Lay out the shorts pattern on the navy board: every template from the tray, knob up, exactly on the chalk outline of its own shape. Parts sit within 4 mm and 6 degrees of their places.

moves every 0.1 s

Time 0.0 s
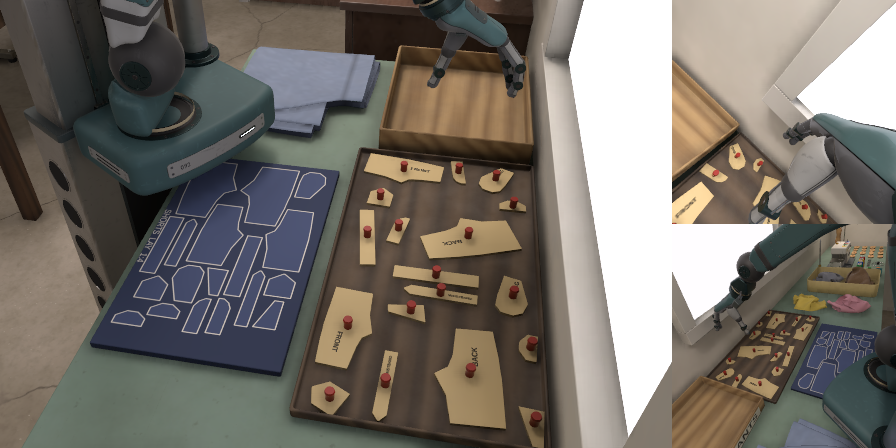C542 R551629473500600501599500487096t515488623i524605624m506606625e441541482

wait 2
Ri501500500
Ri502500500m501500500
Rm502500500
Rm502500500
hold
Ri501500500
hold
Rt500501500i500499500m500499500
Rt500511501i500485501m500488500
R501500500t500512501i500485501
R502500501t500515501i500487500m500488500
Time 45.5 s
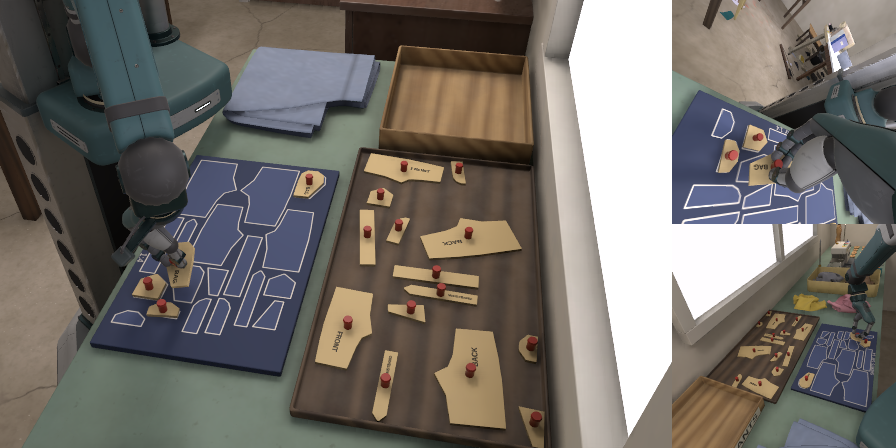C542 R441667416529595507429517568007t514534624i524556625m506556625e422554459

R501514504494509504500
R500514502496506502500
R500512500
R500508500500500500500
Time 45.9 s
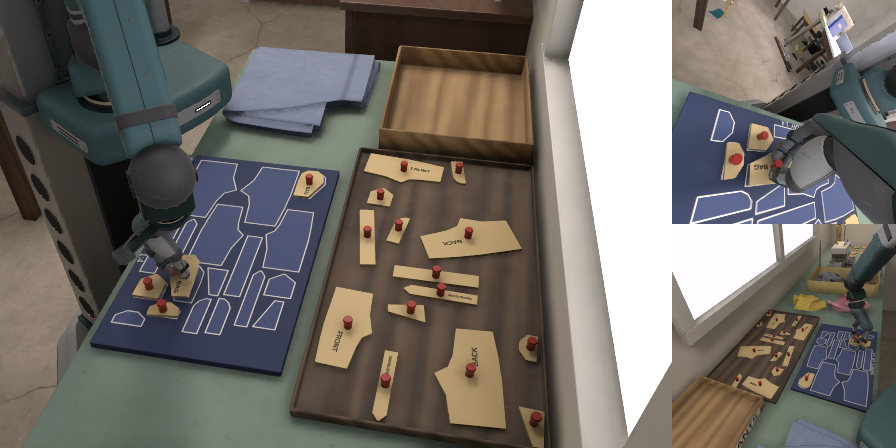C542 R441672417526597499434519573007t514534624i524556625m506556625e423555458

R500505500
hold
R500501500t501501500
R501501501i500499500
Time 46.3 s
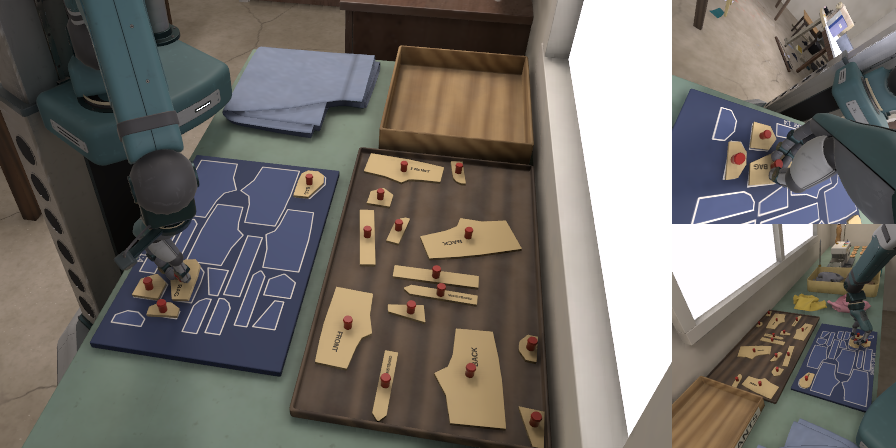C542 R441674417526597499434518573007t514534624i524556625m506556625e423556458

R503502502500499500500t500499500i500501500m500501500
R504503502t500497500i500503500m500504500
R503503502500499500500t500495500i500505500m500505500
R502502501i500506500m500506500
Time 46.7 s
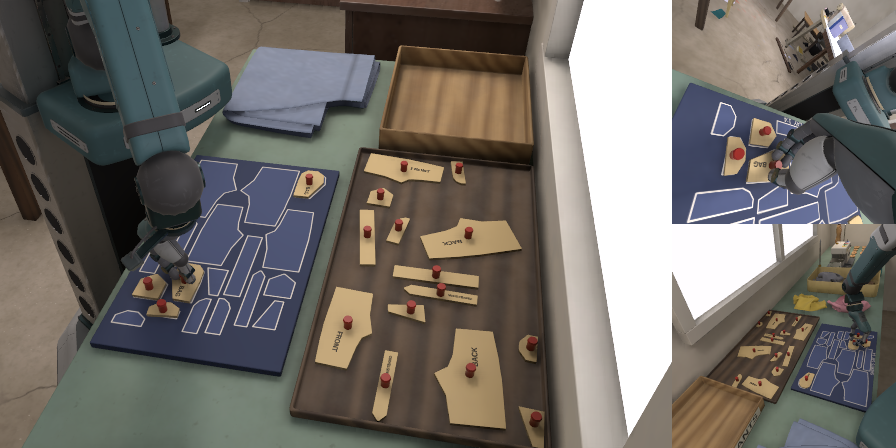C542 R443675418526597499433518572013t514531624i524559625m506559625e424556457

Rt500499500i500505500m500505500
Ri500505500m500503500
hold
Ri500504501
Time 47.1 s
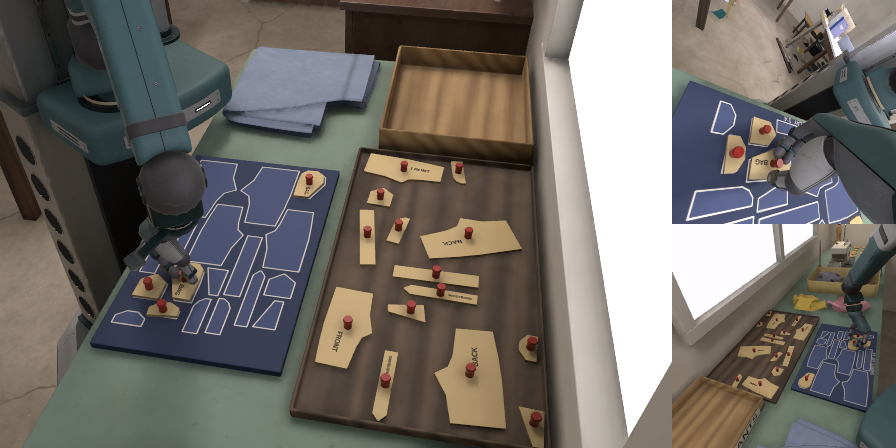C542 R443675418525597499433518572018t515530624i524563625m506564625e425556457

hold
R500496500
R500492500
R499486500i501500500
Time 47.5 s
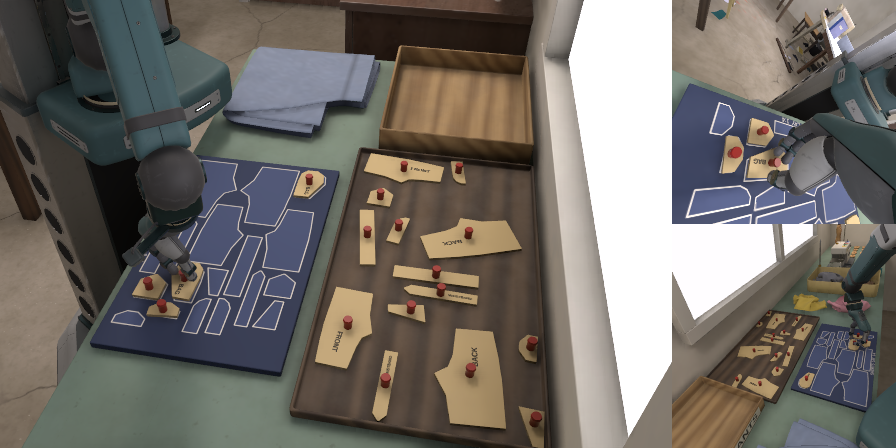C542 R443673418526597499433518572020t515530624i524566626m506564625e424556458

R501483500t501500500i500498500
R511488497499498500500t501505499i499496499m500498499
R524496493498496500500t501500500i499498499m501500500
R539500488497495500500t500504499i499497499m500498499
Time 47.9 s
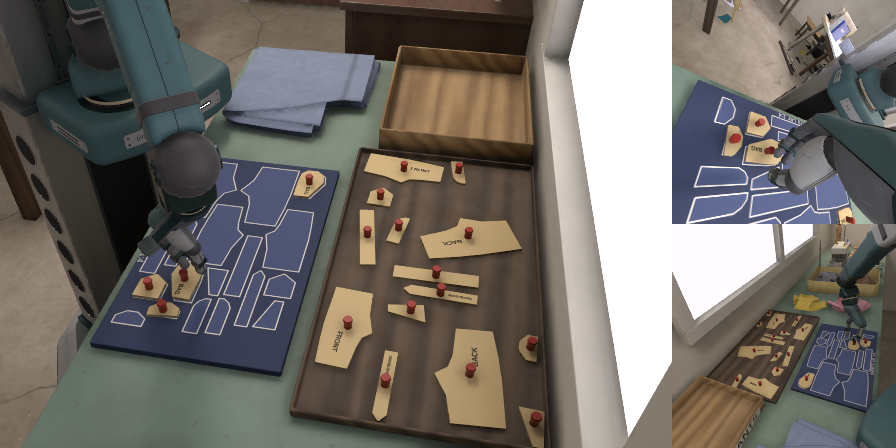C542 R450669416525597498430519569016t515532624i523563625m507563625e425555460

R549500484497494500500t501507498i500496499m500496499
R556500482496494500500t501511497i499495499m499495498
R559501481496495500500i500496499
R559500481496496499500t499493502i501503501m500503501
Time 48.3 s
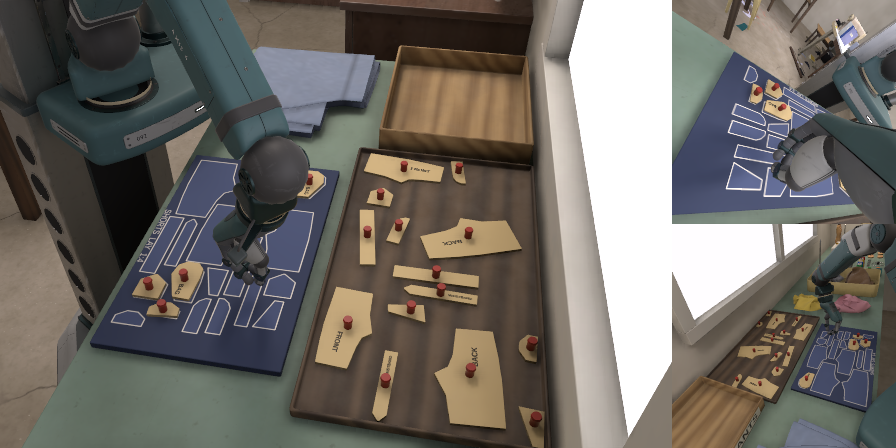C542 R474669409525597495425522562001t516541621i523558624m506558623e438563457

R558500481495496499500
R556500481496497499500
R551501483496498499500m500501501
R540501486497499498500
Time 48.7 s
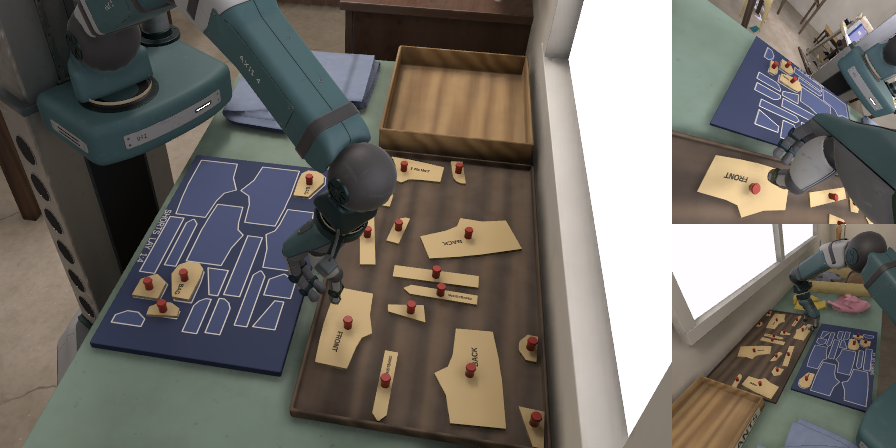C542 R497669402526596491422526558016t515531624i524562625m506562625e450575453

R528501490497499498500
R516501493
R508501496
R503500498
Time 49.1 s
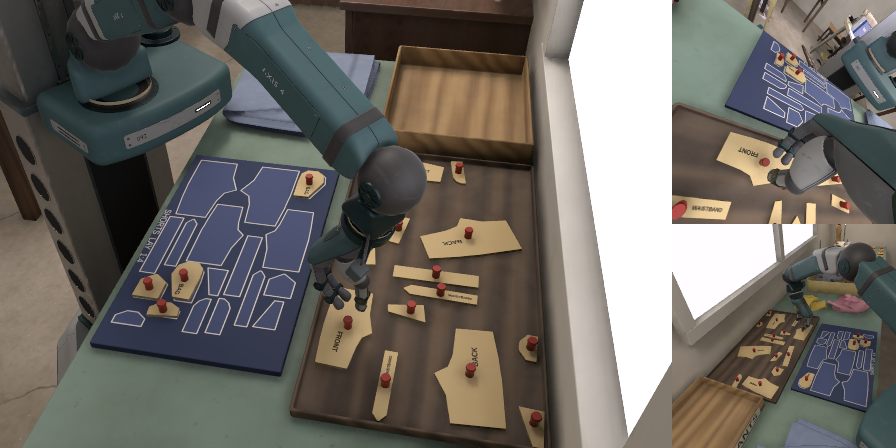C542 R504669399527596489422528557016t515531624i524562625m506562625e455582451

hold
hold
hold
R497506497500501500500
R495512494
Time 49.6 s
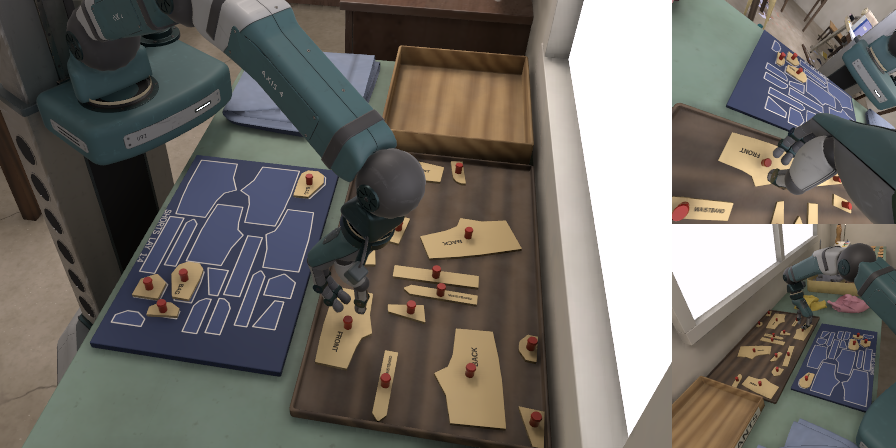C542 R503671398527596489423528557016t515531624i524562625m506562625e455582451

R496515495500501500500
R499515498
R500512501
R501508500
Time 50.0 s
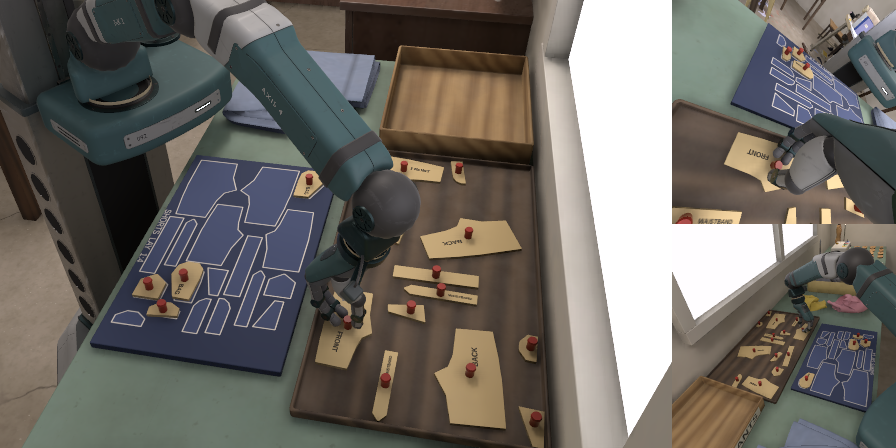C542 R503676397527596489423528558016t515531624i524562625m506562625e455585449

R500504500
hold
Rt500505500i500496500m500495500
R500501500
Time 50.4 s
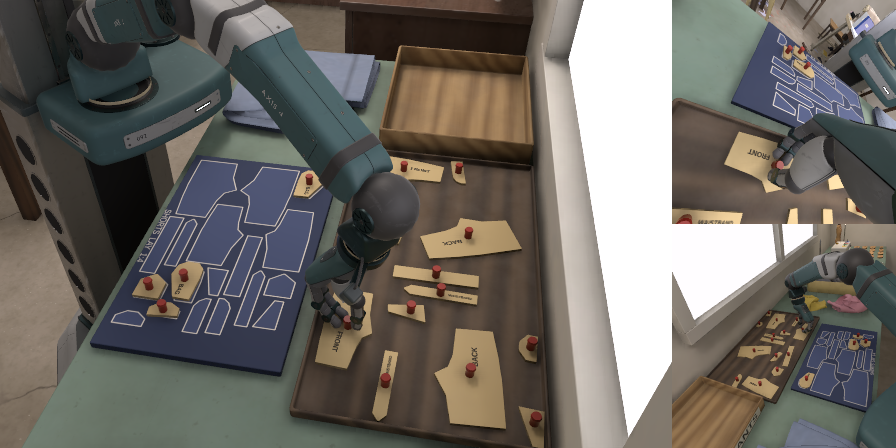C542 R503677397527596489423528558012t515533624i524560625m506560625e456585449

Rt500505500i500496500m500495500
R500501500t500499500i500496500m500495500
Rt500499500i500496500m500499500
Ri500496500
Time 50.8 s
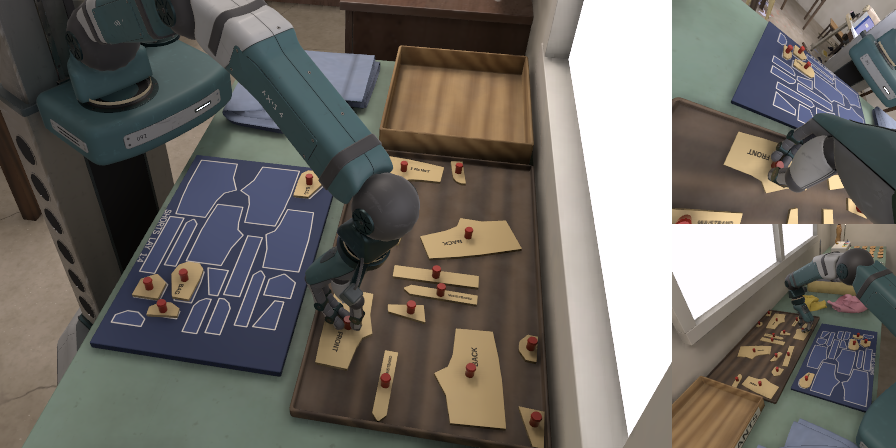C542 R503677397527596489423528558008t515533625i524555625m506557626e456585449

Ri500495500
Rt500503499i499500500m500498499
hold
Rt500504499i499500499
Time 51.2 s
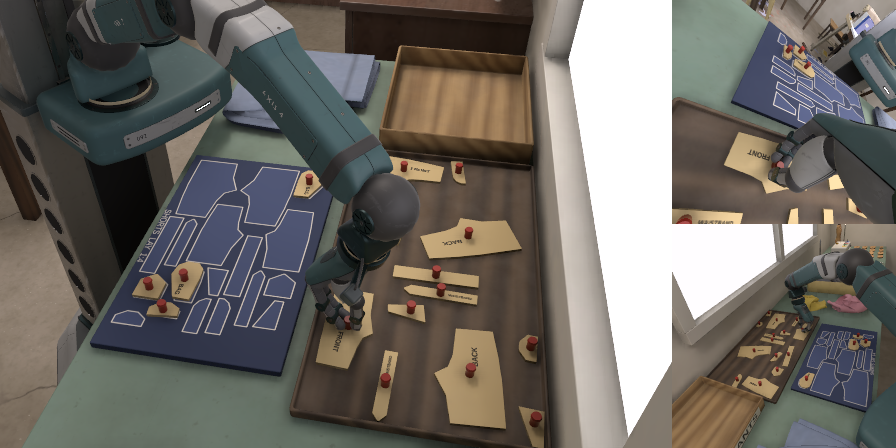C542 R503677397527596489423528558007t515533624i524555625m506557625e456585449

hold
hold
R500496500
R500490500
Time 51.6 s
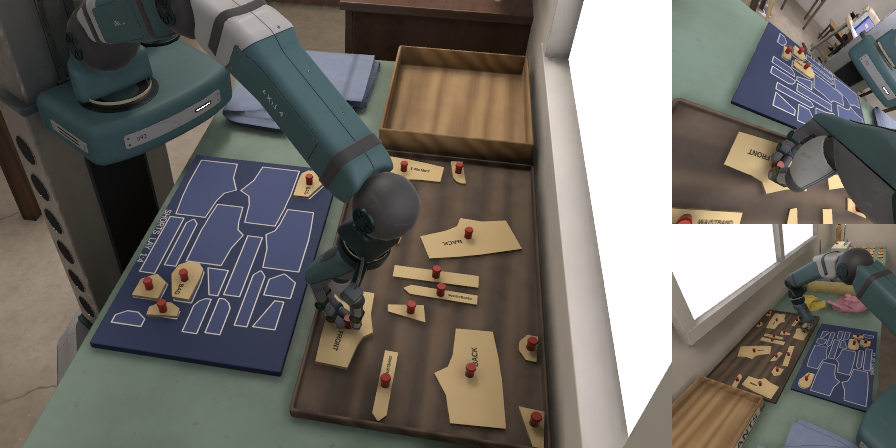C542 R503676397527596489423528558007t515534624i524555625m506557625e456585449

R500479500
R500469500500499500500
R498467503501494498500
R495471506503488496500
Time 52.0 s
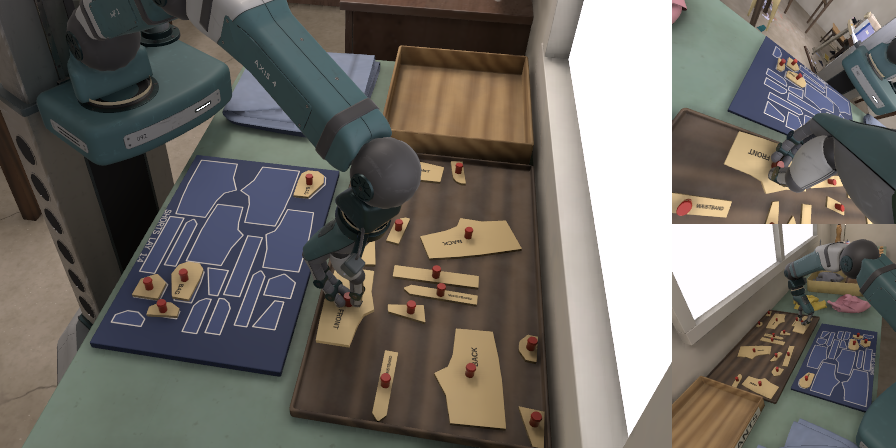C542 R502664398529595492421529553007t515534624i524555625m506557625e453580451

R492481510504480494500
R491491512505474491500
R490496514504469489500
R489497515503467488500
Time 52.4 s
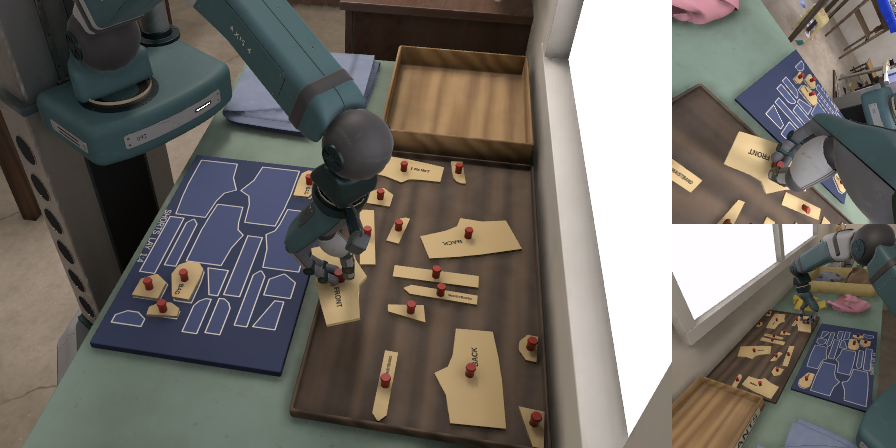C542 R499660404542590512410539521007t515534624i524555625m506557625e448570456

R489498516500467487500
R489498516498467486500
R490495516496466486500
R490493517494465487500
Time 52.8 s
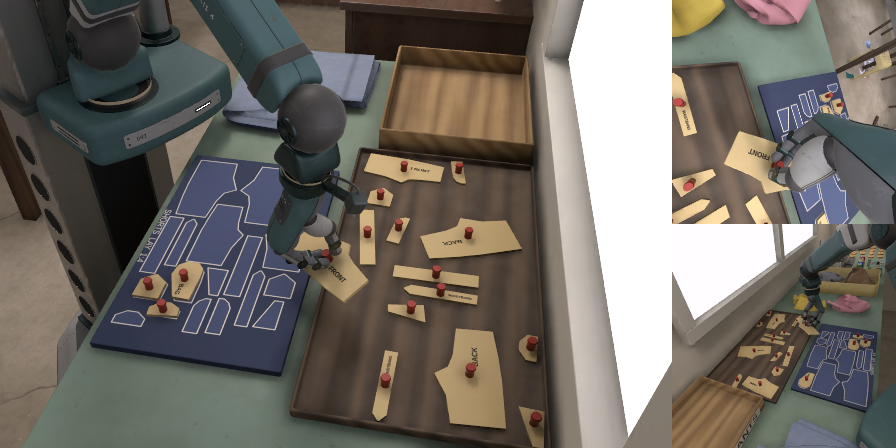C542 R495658412548582531421556476007t515534624i524555625m506557625e439559463

R491492517491464487500
R491492517489464488500
R491493517487464490500
R491495517486464491500
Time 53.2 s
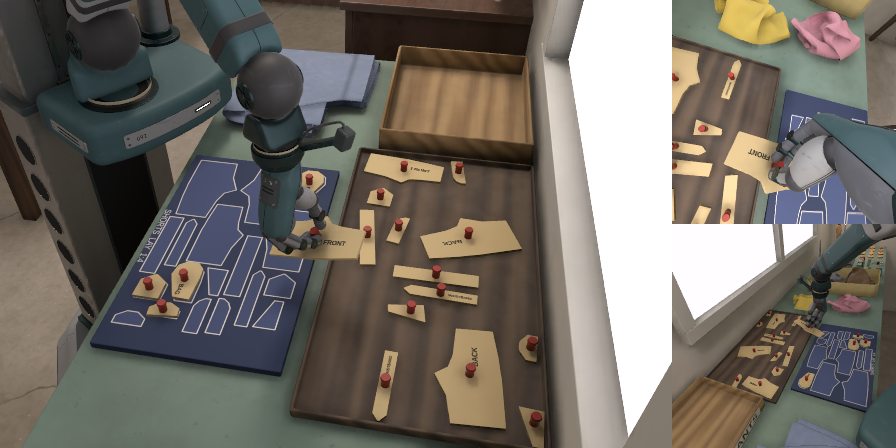C542 R491655420542581542455558432007t515534624i524555625m506557625e430549474

R492498517485463493500
R492500518484463495500
R493502519483463497500
R493504519483464499500
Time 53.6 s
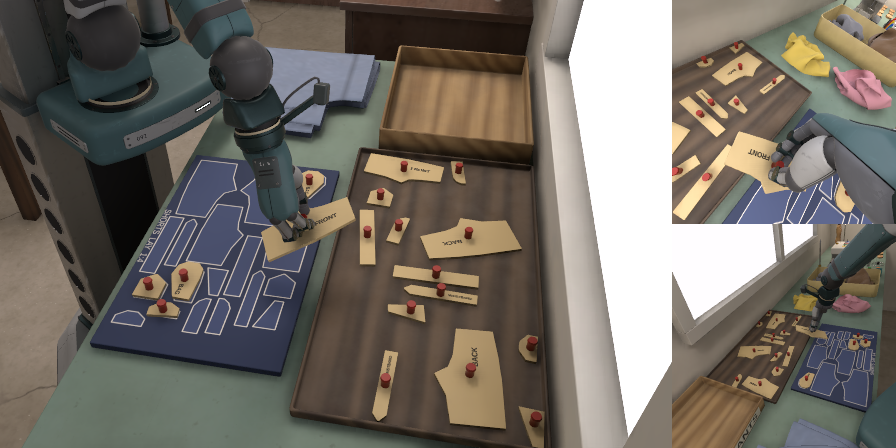C542 R487656427525588540504540408007t515534624i524555625m506557625e422544483

R493506519484464501500
R493508520484464504500
R494508520485464505500
R494508521486464507500
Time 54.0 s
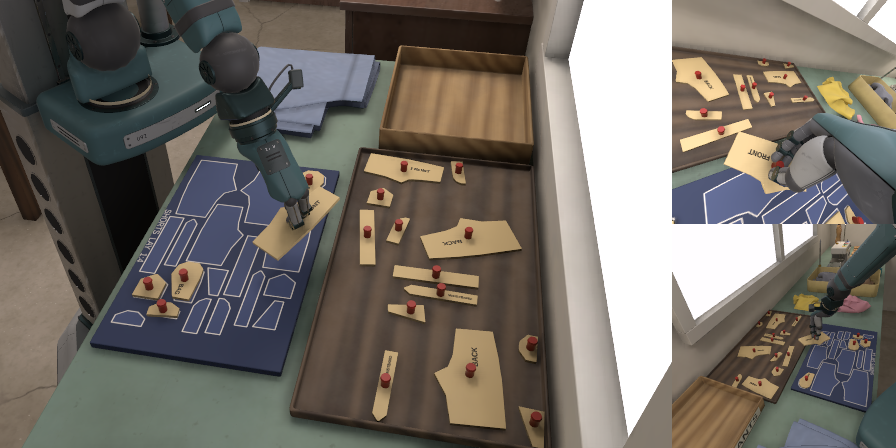C542 R483660435502597525550521416006t515534624i524555625m506557625e419542488

R494509520487465508500
R495509518489468508500
R496508514492475507500
R497505511494482506500
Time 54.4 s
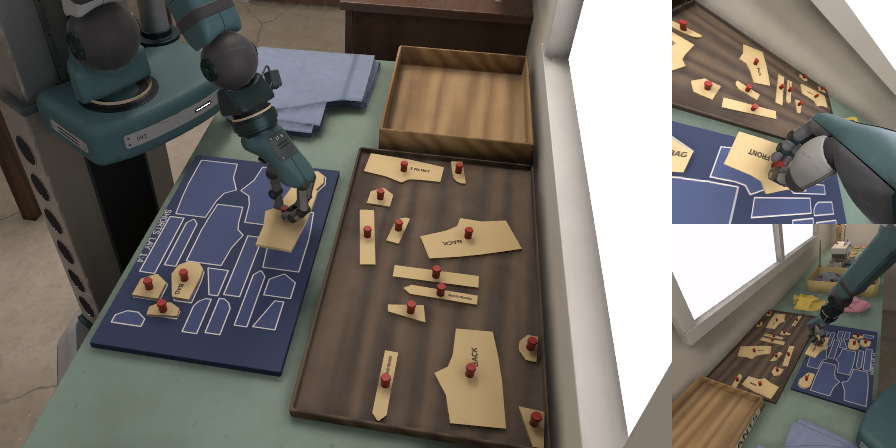C542 R479663441484598507579517441006t515534624i524555625m506557625e418542490

R499503507497489503500
R500501504499494502500
R500501502
hold
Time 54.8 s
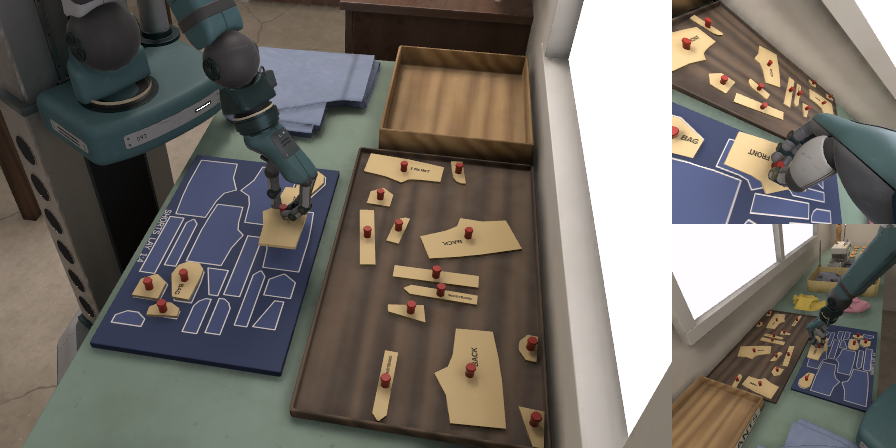C542 R479664442481598503583518447006t515534624i524555625m506557625e418542491

hold
hold
R501508500
R501516500501499501500
R502520500502499502500
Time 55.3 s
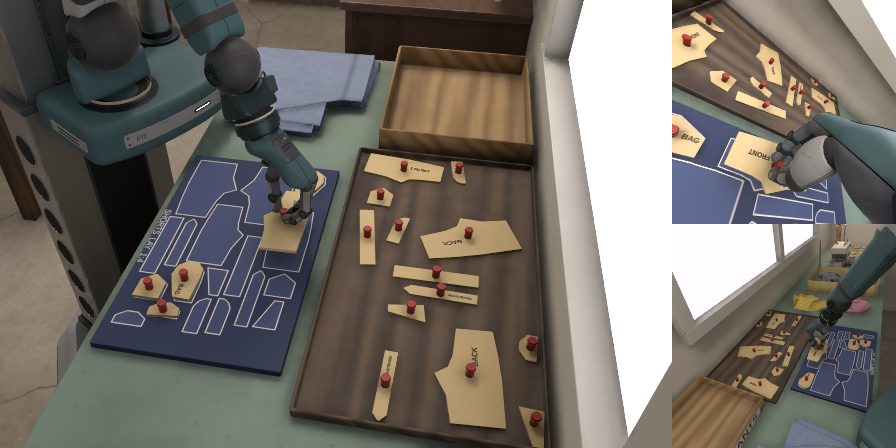C542 R479667442480598504583519447006t515534624i524555625m506557625e421542489

R502519500501499502500
R501516500
R500513500
R500509500
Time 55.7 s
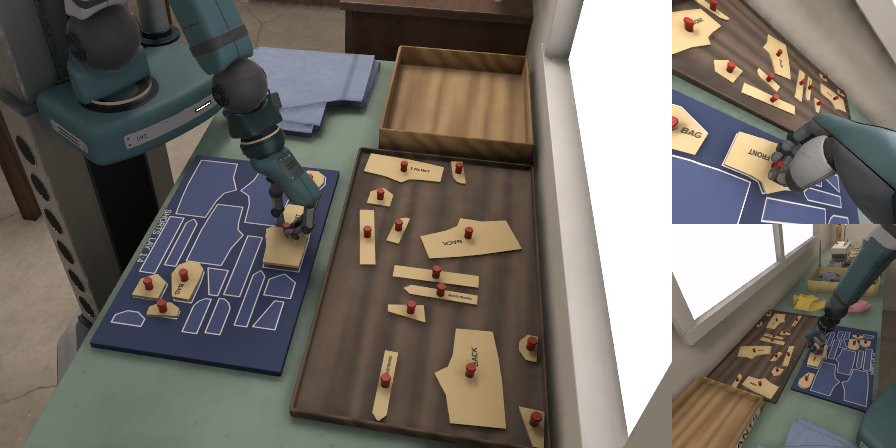C542 R480674442478597505583521448006t515534624i524555625m506557625e426545484

R500504500500500500500t500502500i500499500
Rt500501500i500499500m500499500
Rt500499500i500501500m500501500
Rt500497500i500503500m500503500
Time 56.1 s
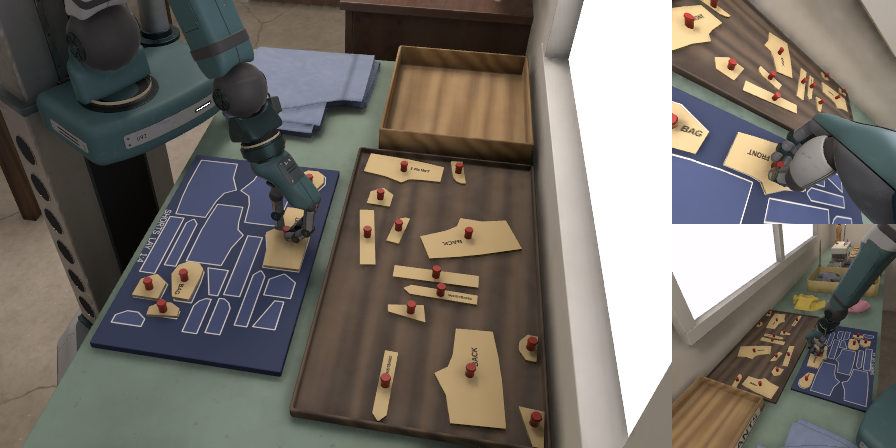C542 R480675442478597505583521448007t515533625i524555625m506557626e427545484

Rt500495500i500506500m500506500
Rt500495500i500508500m500506500
Rt500499500
hold
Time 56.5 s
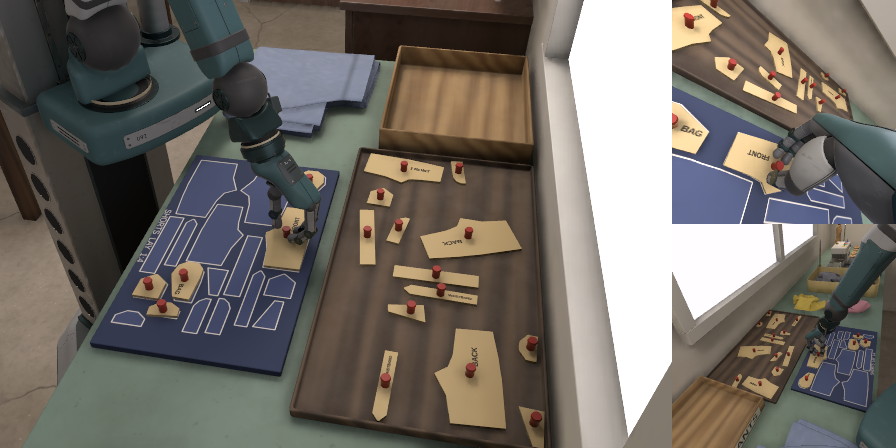C542 R480675442478597505583521448019t515529625i524562625m506563625e427545484

Ri500502500
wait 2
R500496500i500502501
R500491500
R500485500i500501500
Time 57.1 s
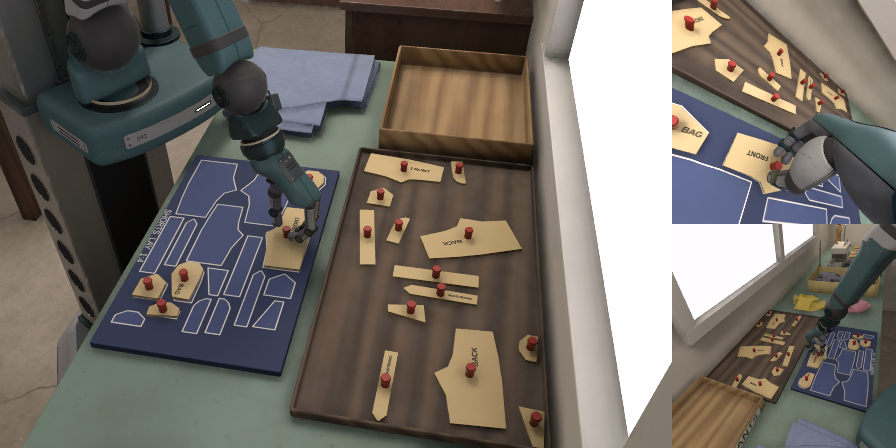C542 R480674442478597505583521448019t515530625i524565626m506564625e426545485

R502483500t500502500i500498500m500499500
R510488500502500501500i500497500
R521496499503500501500t500501500i500498500
R534500499504500502500
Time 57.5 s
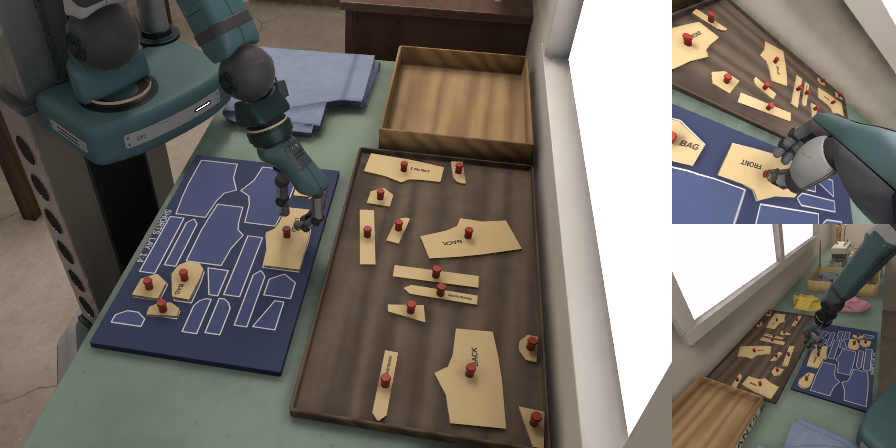C542 R484669442477597507583523449016t515531625i524563626m506563625e425544486

R543500499505500502500
R547500500505500502500
R546500500505501502500
R537501500504501502500
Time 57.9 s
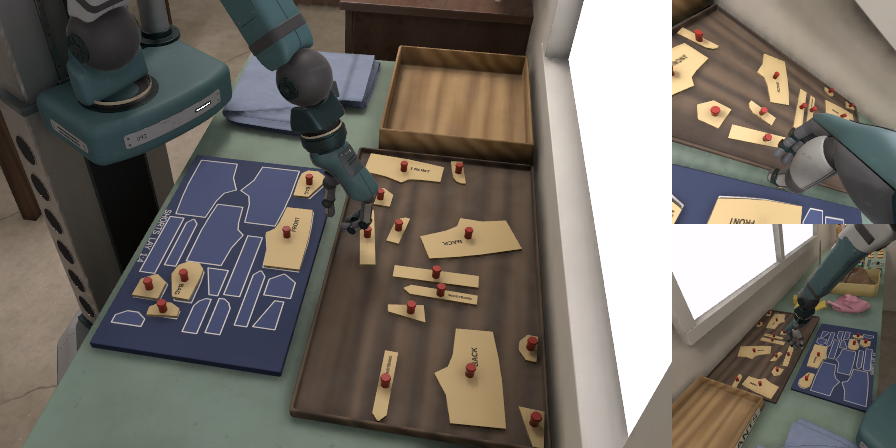C542 R502669442474595514582530450016t515531625i524562626m506563625e437550481

R527501500503501501500
R516501501
R509500501
R503500501500500500500
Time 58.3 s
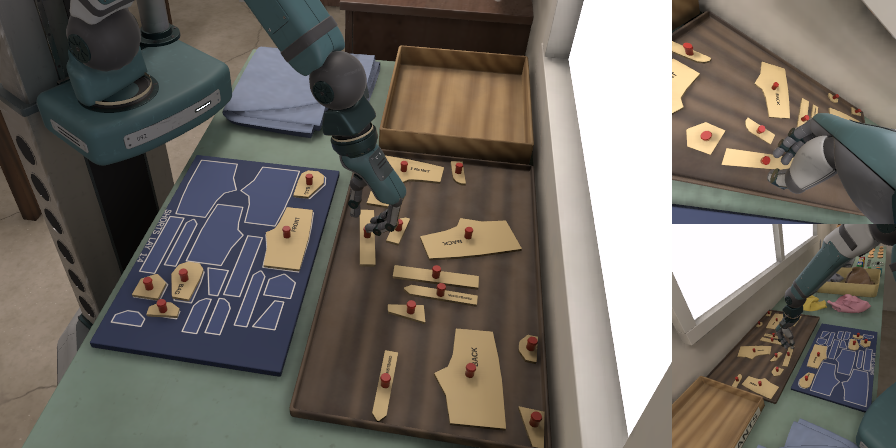C542 R510669442473595517581532450016t515531625i524562626m506563625e442553480

hold
R500500500
hold
R500501501
R502506504500499500500
R503512506
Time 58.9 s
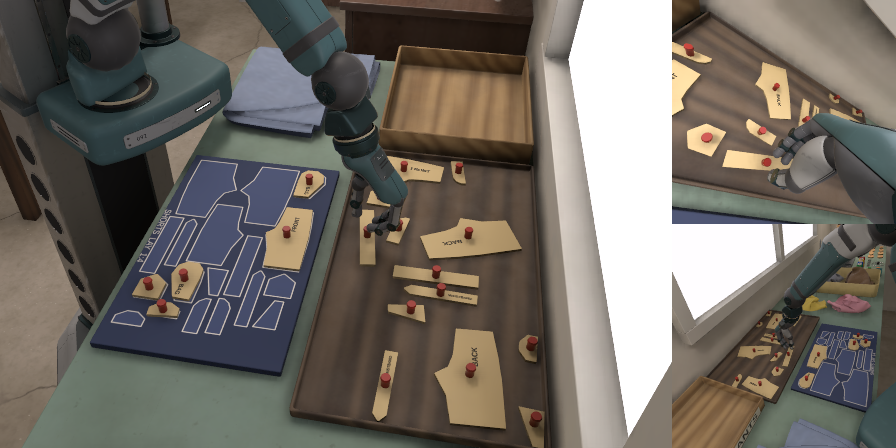C542 R511670443472595517581532451016t515531625i524562626m506563625e443553479

R503515505500499500500
R501515502
R500512500
R500509500
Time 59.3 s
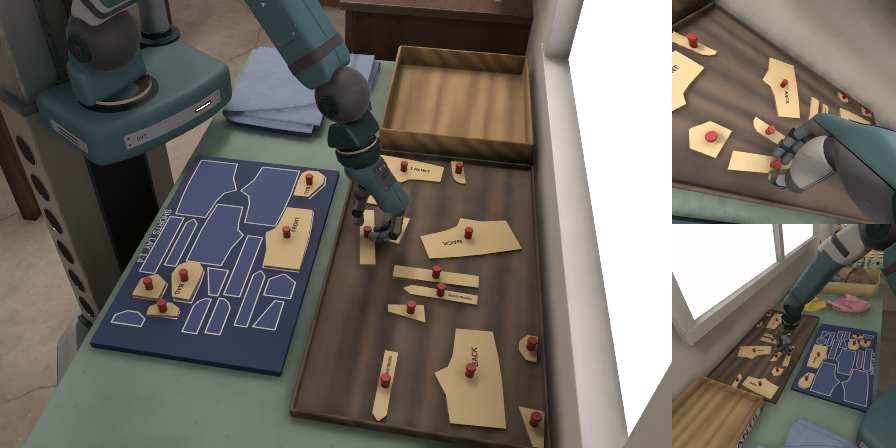C542 R512676444472595517581532452016t515531625i524562626m506563625e446556478

hold
hold
Rt500505500i500494500m500495500
R500501500
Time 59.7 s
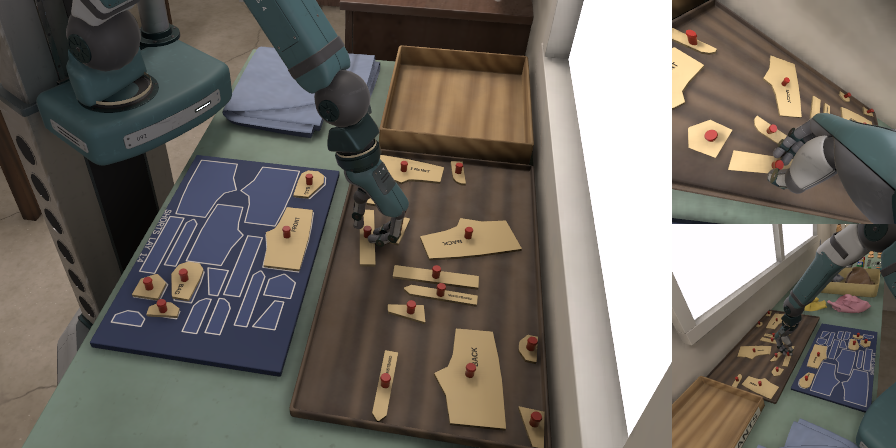C542 R512677444472595517581532452014t515532625i524561626m506561625e447556478

Rt500505500i500494500m500495500
Rt500500499i500499499m500495500
Rm500495500
Rt501504499i499496499m500500499
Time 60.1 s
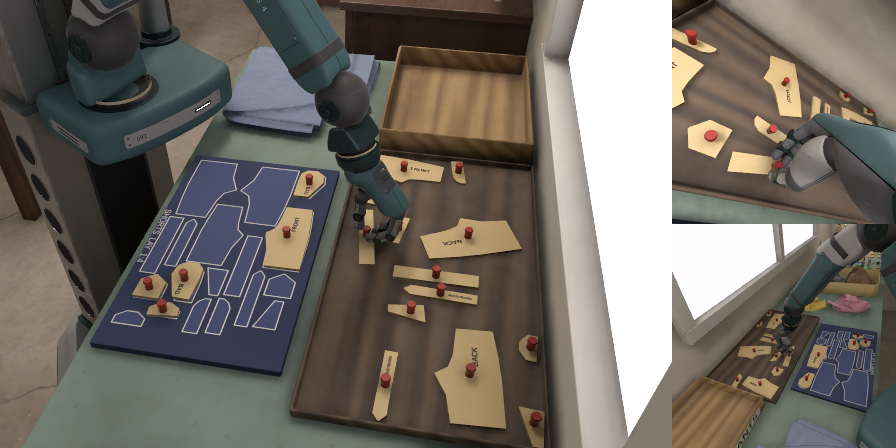C542 R512677444472595517581532452010t515532625i524558625m506556626e447556478

Rm500501499
hold
Rt500505499
hold
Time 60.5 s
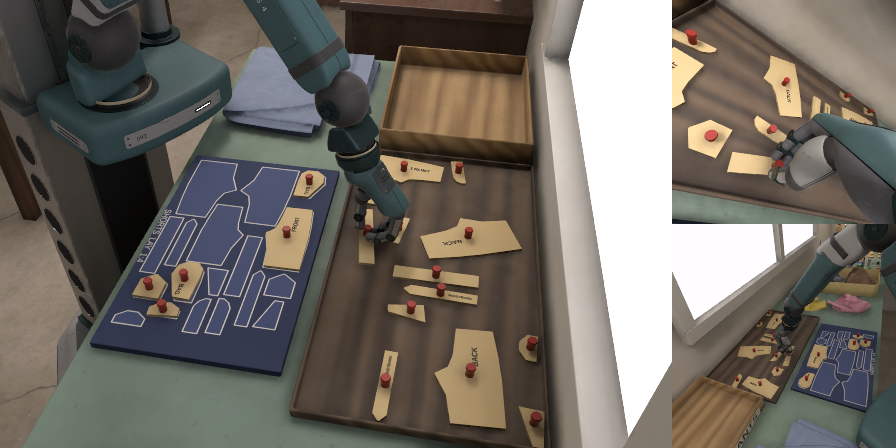C542 R512677444472595516581532452008t515534625i524558626m506556625e447556478

hold
R500497500
R500492500
R500483500
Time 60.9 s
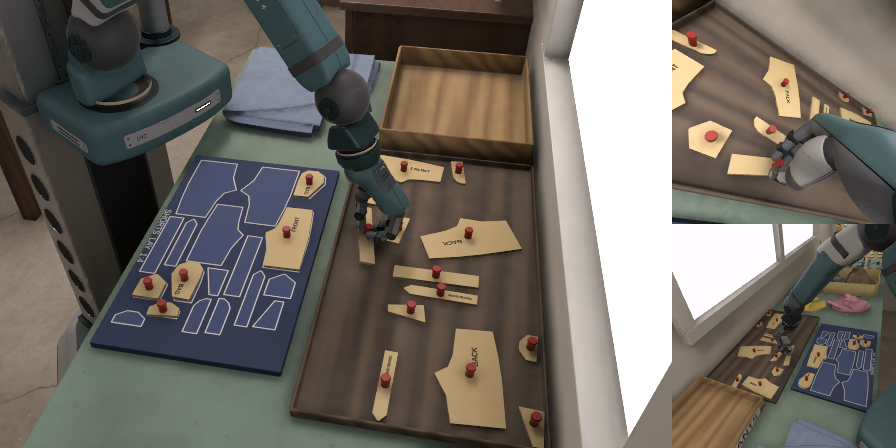C542 R512676444472595516581532452006t515535624i524557626m506557625e446555478

R498476499
R488474496
R476478492499501500500
R462488487498502500500
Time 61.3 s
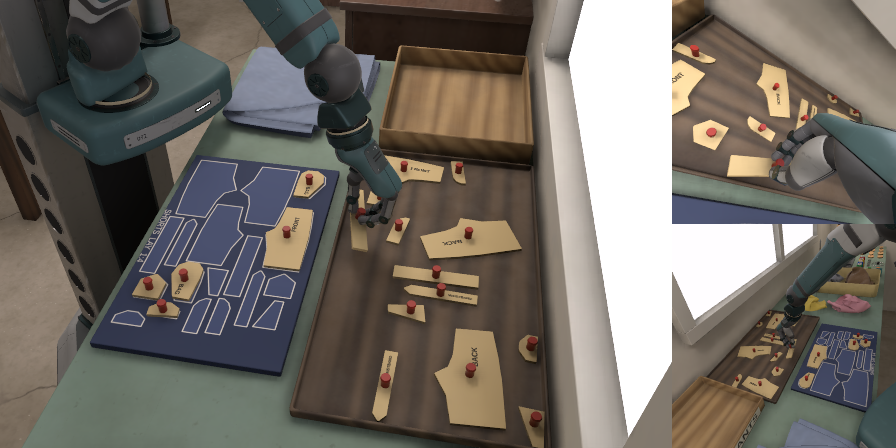C542 R507666442473595516581532451006t515536624i524556626m506557625e439550481

R450497483497503500500
R443501480496504500500
R440500479496504500500
R441499479496505501500
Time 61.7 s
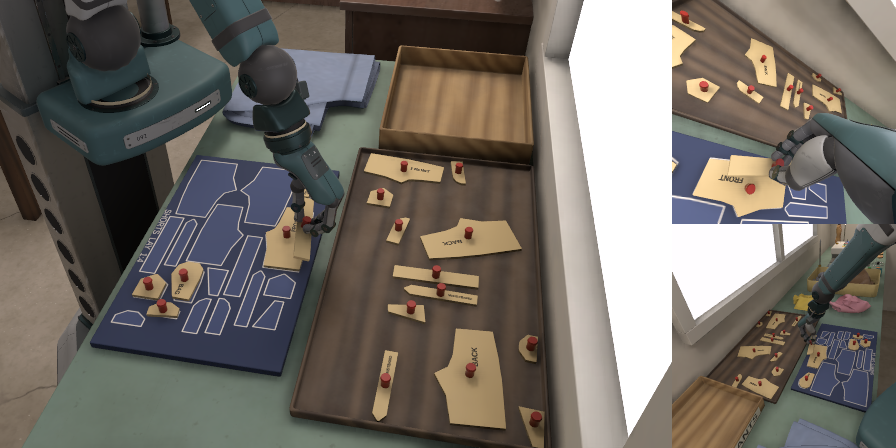C542 R485665435474596512578528445006t515536624i524556626m506557625e426545483

R446499481496506501500
R457500484497505501500
R468501487498503501500
R480502491499502501500
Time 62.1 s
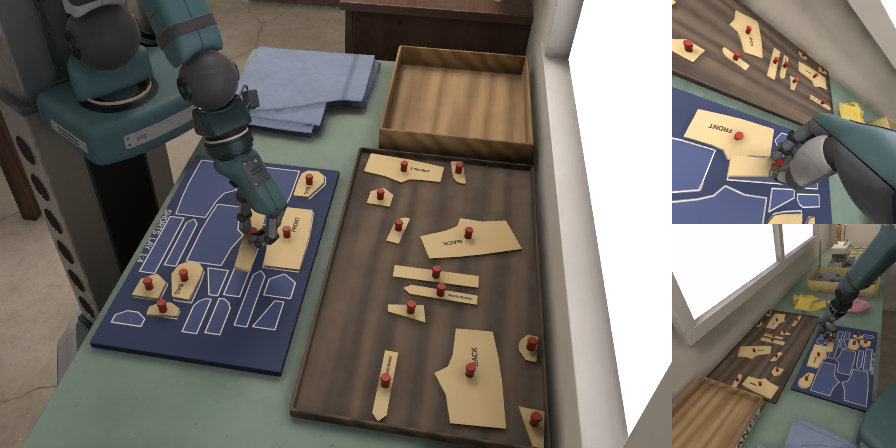C542 R467665429474596510574526438006t515536624i524556626m506557625e418543485

R488502494
hold
hold
R499500499500500500500
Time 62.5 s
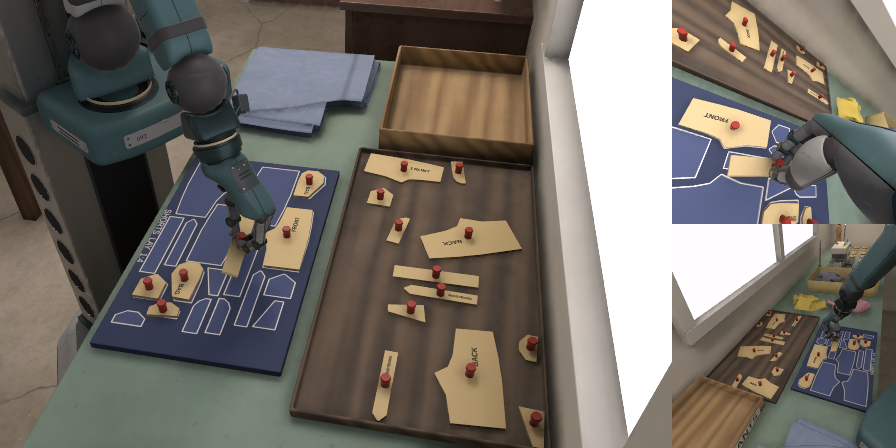C542 R464666427474596510573526438006t515536624i524556626m506557625e417543485

hold
R500501500499500499500
R499506500494502495500
R499512500489503490500
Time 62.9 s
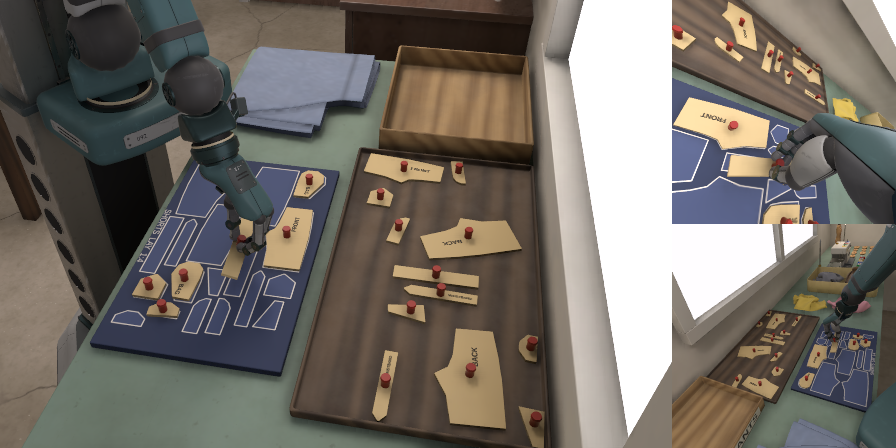C542 R464668427479598505573519435006t515536624i524556626m506557625e417542485

R498514501487504488500
R499514501488504488500
R499514500492502492500
R500513500
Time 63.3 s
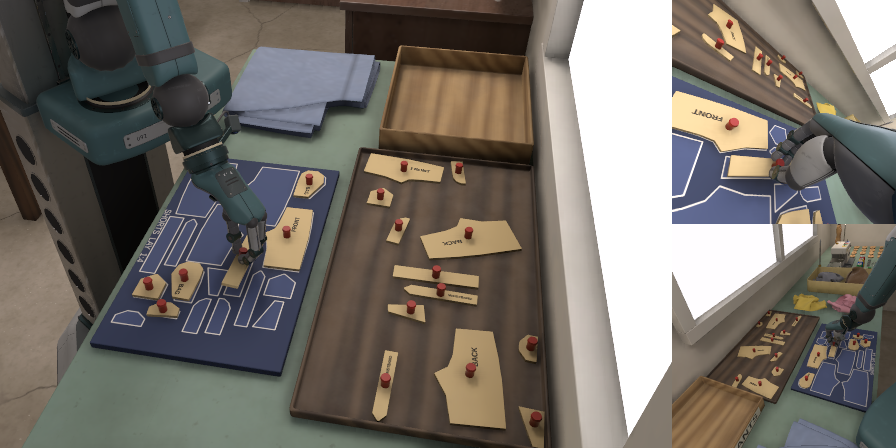C542 R464674427492599491572499431006t515536624i524556626m506557625e419543483

R500508500
R500504500
R500502500
Rt500501500i500499500m500499500
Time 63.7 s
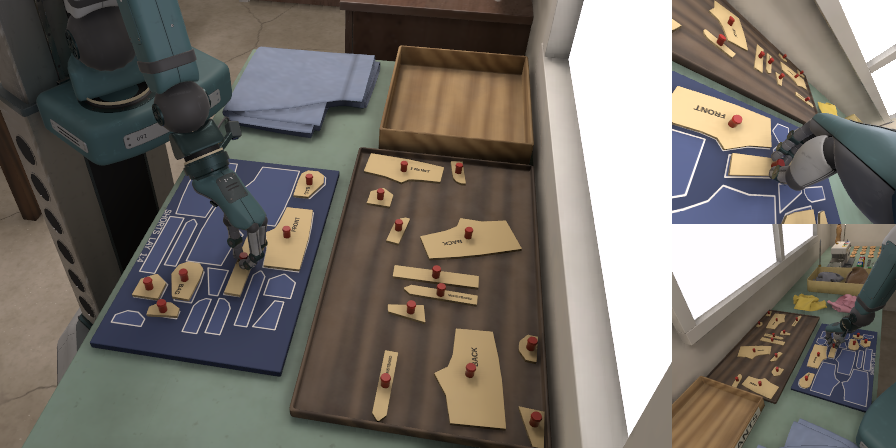C542 R464675427492599491572499431006t515536624i524556626m506557625e421544481

R500501500
R499501500t500499500i500501500m500501500
R498501500t500497500i500504500m500504500
R498501500t500495500i500506500m500506500
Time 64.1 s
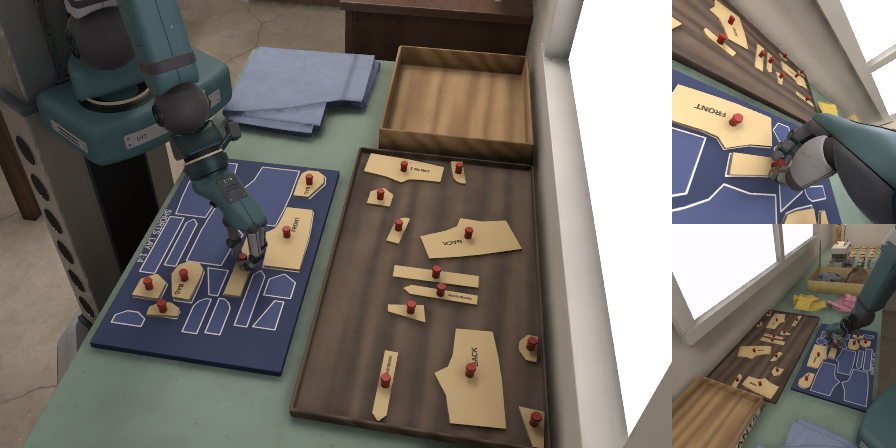C542 R464676427492599491572500431010t515534624i524558626m506559625e421544480

Rt500495500i500507500m500505500
R500500500500500500500
R500500500
hold
hold
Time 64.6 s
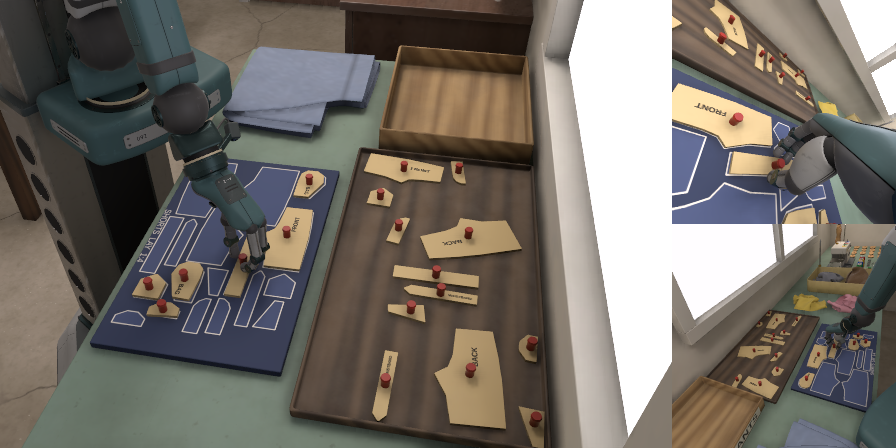C542 R463676427492599491572499431019t515530624i524564626m506563625e421545480

R500496500i500499500
R500492500
R500486500
R501482499t501502500i500498500
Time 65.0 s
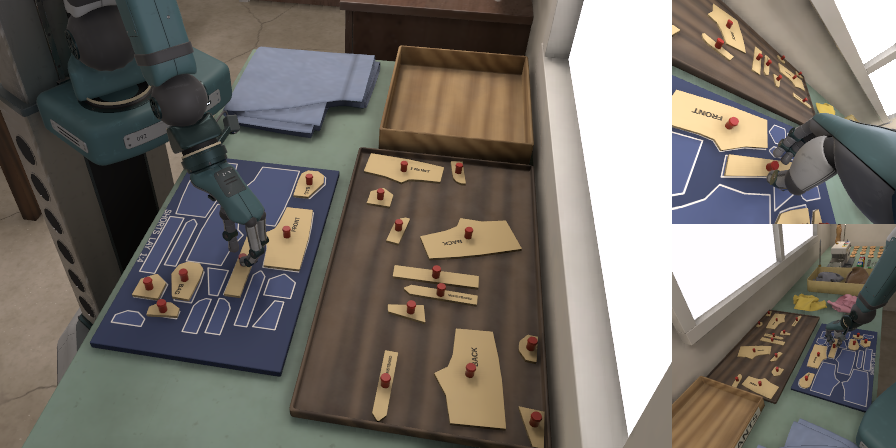C542 R463672427492599491572499431019t515530624i524563626m506563625e418543483

R508487492501499501500m500499500
R516495482503498503500
R527500470504497505500
R535499462505496506500
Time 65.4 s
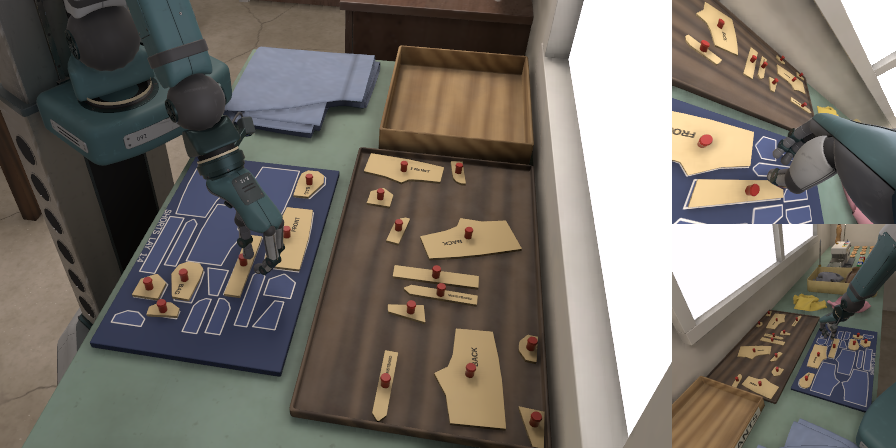C542 R472669418487599495574506433015t515531624i524562626m506562625e421544481

R540498457505496506500
R543499455505496506500
R543499454505496506500
R543499454506496507500
